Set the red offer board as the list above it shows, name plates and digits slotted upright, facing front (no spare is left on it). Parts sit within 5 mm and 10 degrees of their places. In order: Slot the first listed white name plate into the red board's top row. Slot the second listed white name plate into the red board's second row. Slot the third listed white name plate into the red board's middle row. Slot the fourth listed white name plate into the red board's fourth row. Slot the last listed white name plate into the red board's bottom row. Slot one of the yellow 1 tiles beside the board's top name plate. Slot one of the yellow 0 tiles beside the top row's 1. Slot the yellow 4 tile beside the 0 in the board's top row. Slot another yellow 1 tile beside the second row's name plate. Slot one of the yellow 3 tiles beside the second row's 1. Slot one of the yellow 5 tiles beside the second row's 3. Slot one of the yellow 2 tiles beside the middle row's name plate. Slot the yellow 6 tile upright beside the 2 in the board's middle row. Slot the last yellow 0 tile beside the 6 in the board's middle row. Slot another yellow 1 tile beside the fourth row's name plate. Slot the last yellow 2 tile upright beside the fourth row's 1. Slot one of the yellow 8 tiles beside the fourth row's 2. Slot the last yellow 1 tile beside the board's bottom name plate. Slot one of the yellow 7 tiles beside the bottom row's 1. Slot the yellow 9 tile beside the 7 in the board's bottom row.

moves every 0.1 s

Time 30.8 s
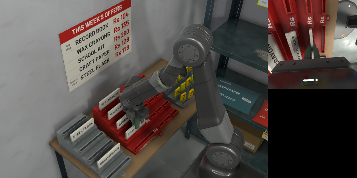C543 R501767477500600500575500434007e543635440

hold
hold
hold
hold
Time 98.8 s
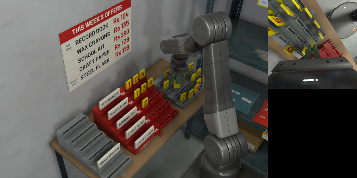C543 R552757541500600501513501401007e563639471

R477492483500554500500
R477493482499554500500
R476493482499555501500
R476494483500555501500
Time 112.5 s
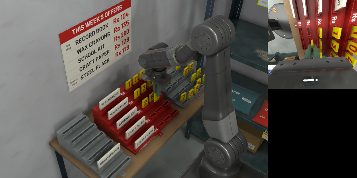C543 R526750511500600500425500566007e559632449

R488530467500499500500
R492525478
R496517489
R499509496
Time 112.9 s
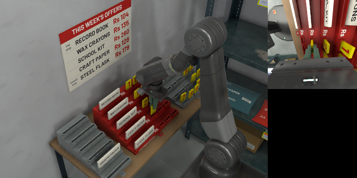C543 R521761501501600500425500566007e553633449

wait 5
R501500500
hold
hold
hold
R501503500
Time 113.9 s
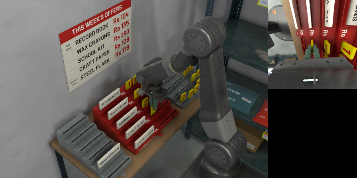C543 R522762501500600500425500566007e553633450

R501507499500500501500
R500510499
R500510499
R500508500
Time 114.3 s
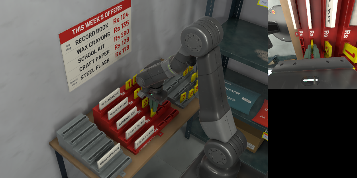C543 R522766501500600500425500566007e551635452

R501504500500500500515
hold
hold
hold
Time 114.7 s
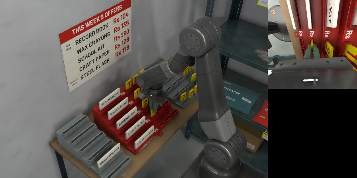C543 R522767501500600500425500566010e550635453

hold
hold
R500500499
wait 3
R501492500
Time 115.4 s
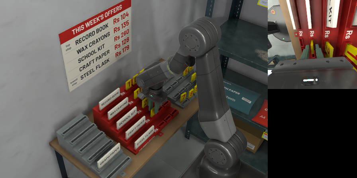C543 R522767501500600500425500566022e550635453

R502484502
R511476511
R520473521
R528477531
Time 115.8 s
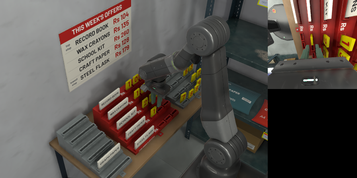C543 R526758506499600500425499566022e556632450

R532484536
R534489539
R534492539
R534495539
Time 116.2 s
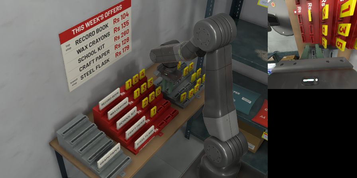C543 R541753523499600500425500566022e562633456

R534497539
R535499540
R535501539
R534502539
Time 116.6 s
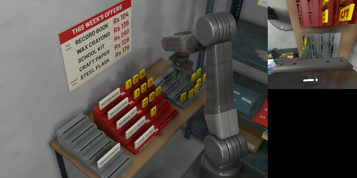C543 R556752540499600500425500566022e565637468

R534503539
R534506538501499500500
R533509537
R531513535
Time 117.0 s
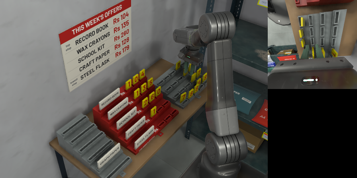C543 R571755558499600500424499565022e570644481

R528517531
R518517520
R508514509
R502507502
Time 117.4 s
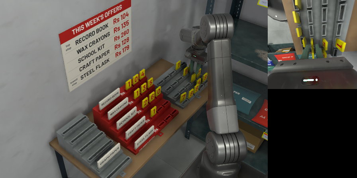C543 R579763567499600500424499565022e573651491

R501502499
hold
hold
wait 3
R499498498
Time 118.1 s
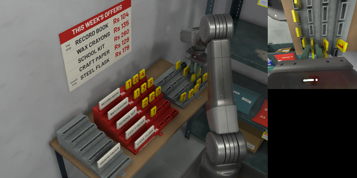C543 R579763567499600500424499565022e573651492

hold
hold
hold
R500508499
R500515499500501499500
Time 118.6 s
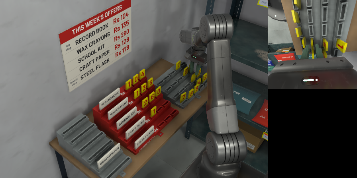C543 R579764567499600501424499565022e573651492

R500516499
R500512498
R501506498
hold
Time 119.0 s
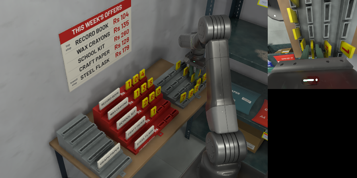C543 R579770567500600500424500566022e572654495

R500499499
R500499499500500500478
hold
hold
hold
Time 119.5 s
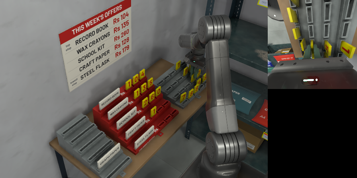C543 R579770567500600500424500566007e572654495

hold
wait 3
R500495498
R500490498500499500500
R500481499500497500500
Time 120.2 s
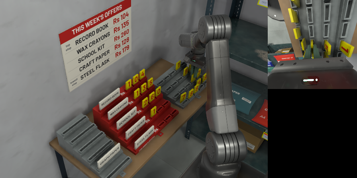C543 R579768567500600500424500565007e572653494

R498475497500494500500
R490477487500485500500
R481483478500474500500
R476489472500463500500
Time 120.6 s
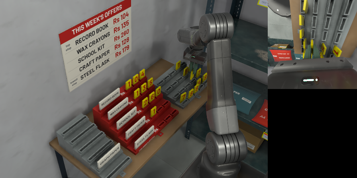C543 R575759562500600500411500546007e571647486

R476493470499455500500
R475495469499450500500
R475496469500449500500
R475497469500449501500
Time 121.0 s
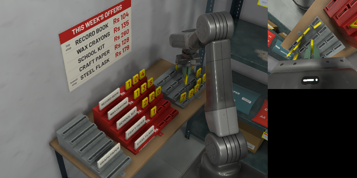C543 R564757550501600500403501475007e567641477

R475498469499448501500
R475499470499448500500
R474500470500449500500
R475500469500449500500
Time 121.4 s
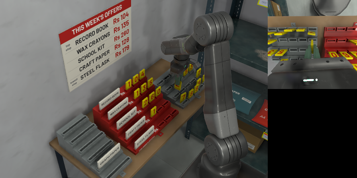C543 R553757537501600500449500414007e563638468

R475500469500449500500
R475501470499449501500
R475502470499449501500
R475503470500450500500
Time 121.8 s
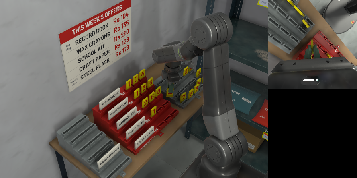C543 R541758524500600500523499403007e560635460

R475504470500454500500
R478506474500464501500
R483507478499474501500
R489506486500485500500
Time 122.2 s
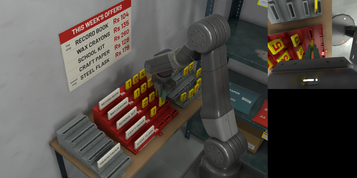C543 R533760514500600500569500427007e556634455

R494505492500494500500
R498503496
R500501499
hold
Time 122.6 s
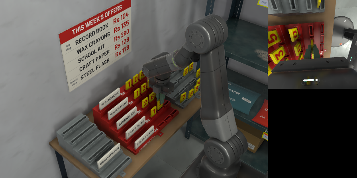C543 R530762511500600500575500434007e555634455

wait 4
R501500500
hold
hold
hold
R500503499
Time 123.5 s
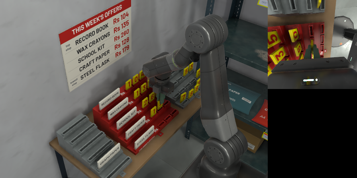C543 R530762511500600500575500434007e555634455

R500506499500500501500
R501509499
R501510499
R500507499
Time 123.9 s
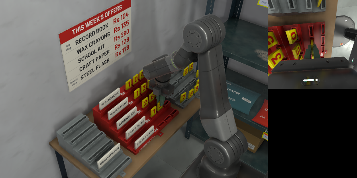C543 R530765511500600500575500434007e553636457

R500504499500500500515
hold
hold
hold
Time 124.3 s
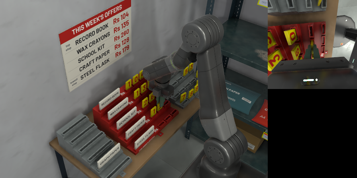C543 R530767511500600500575500434007e553636458

hold
hold
hold
hold
R501492499
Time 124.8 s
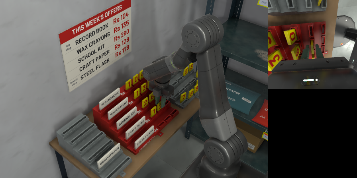C543 R530767511500600500575500434022e553636458

R502483500
R510473506
R519468513
R530476520
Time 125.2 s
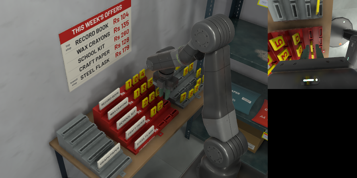C543 R534757514499600500575500434022e559633453

R539488525500499500500
R542499529
R543507529
R542512529
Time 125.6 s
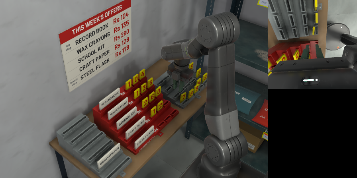C543 R552755526499600499576500435022e565634459

R541515527
R538519526
R534521523
R524518516
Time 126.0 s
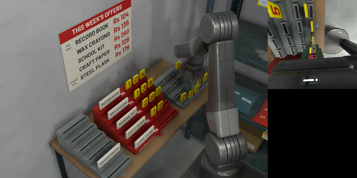C543 R569763537499600499576500435022e569639473

R513513507
R505507502
hold
hold
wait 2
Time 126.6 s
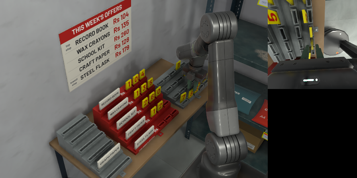C543 R573767540500600500576500435022e570641477

hold
R499499498
hold
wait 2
R500507499501500500500
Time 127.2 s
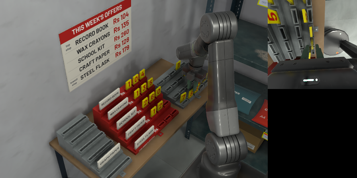C543 R572767539500600500576500435022e570641476

R500514500
R499515500
R500512499500501499500
R500507498
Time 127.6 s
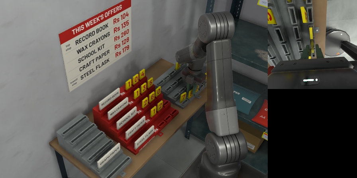C543 R572773540500600500576500435022e569643480

hold
hold
R500499499500500500478
hold
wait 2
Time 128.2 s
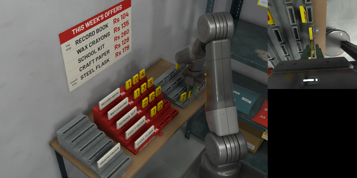C543 R572774540500600500575500434022e569644481

hold
hold
hold
hold
R500493499
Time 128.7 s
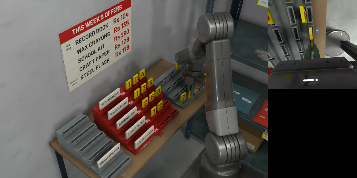C543 R572774540500600500575500434007e569644481

R500484499
R500470499
R497461498
R487460492
